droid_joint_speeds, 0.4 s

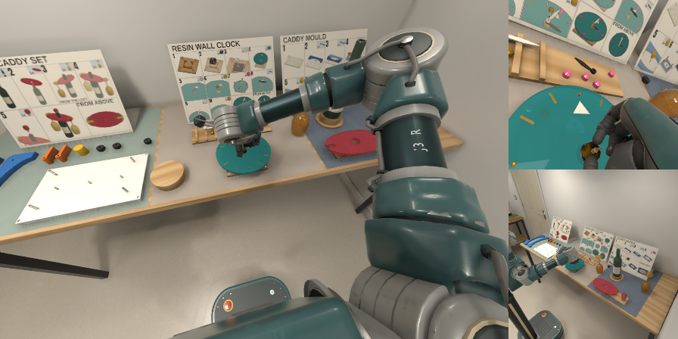R joints 108 29 -120 110 -117 81 -62, 549 -86 41, 0 0 -100, 83 -55 0, 7, tips 17 31 106, 18 63 108, 6 44 66, -10 41 59, -21 41 53. Torso joints 580. Base. Head -14 53. Camera 125 -20 493, 59 -14 -80, -24 -97 0

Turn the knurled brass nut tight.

[-0.20, -0.46, 0.16, -0.86, 0.96, 0.81, 1.37, 1.00, 0.000, 0.000, 0.000, 0.000, 0.000, 0.000, 0.000, 0.003, -0.006, 0.000, 0.001, -0.003, -0.001, 0.003, -0.005, -0.002, 0.000, 0.000, 0.000, 0.00, 0.00]
